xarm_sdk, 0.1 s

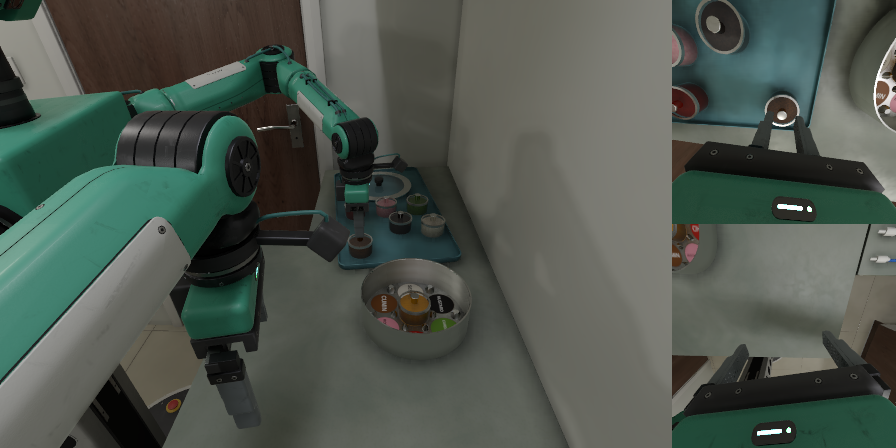R 376 -296 1077, 0 0 -100, 0 -100 0, 110. L 554 138 929, 0 1 -100, -19 -98 -1, 31. Base. Camera 455 -540 1376, 6 84 -54, 99 -12 -8
right.set_servo_cartesian([375.8, -296.0, 1076.9, -179.9, 0.1, 0.0])
right.set_gripper_position(850)
left.set_servo_cartesian([553.8, 137.5, 928.7, -179.5, -0.2, -11.1])
left.set_gripper_position(236)
base.move(0.0, 0.0, 0.0)

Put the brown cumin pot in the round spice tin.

right.set_servo_cartesian([375.7, -296.0, 1077.0, -180.0, 0.2, 0.0])
left.set_servo_cartesian([553.5, 138.1, 926.1, -179.5, -0.1, -11.0])
base.move(-0.1, 0.2, 0.0)
